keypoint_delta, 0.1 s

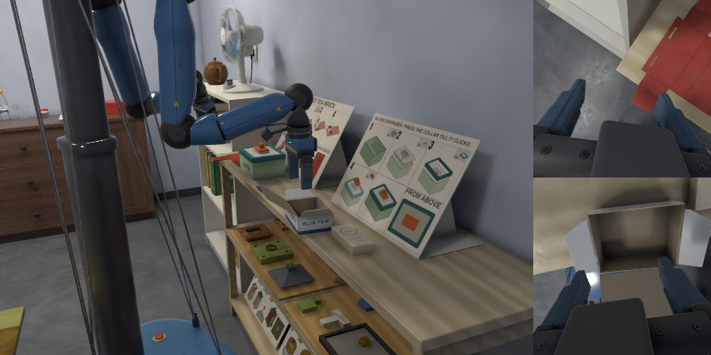R 75 396 1218, 0 100 2, 29 2 -96, 86. L -253 376 1958, 20 91 37, 69 14 -71, 87. Base. Camera 520, -1 30 95, 100 4 0

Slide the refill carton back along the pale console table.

R505501480510503499493498494 L500500500 B500500500
